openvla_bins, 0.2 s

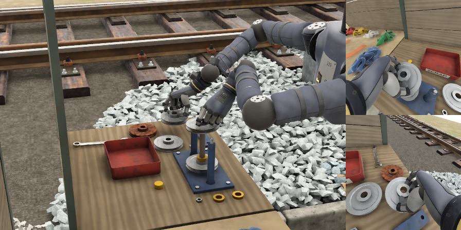R 7 5 2030, -21 98 4, -86 -20 46, 21, tips 17 23 108, 17 73 108, 6 44 64, -10 41 57, -22 40 52. L 99 26 1703, -37 72 58, 50 -37 78, 20, tips 16 -24 107, 17 -74 108, 6 -45 63, -10 -43 56, -22 -42 51. Base. Camera 929, -1 -91 -42

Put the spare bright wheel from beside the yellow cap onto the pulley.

128 125 126 128 128 128 16 128 128 128 128 128 128 128 129 128 128 128 127 128 128 128 128 128 128 128 128 128 14 128 128 128 128 128 128 128 128 128 128 128 128 128 128 128 128 128 128
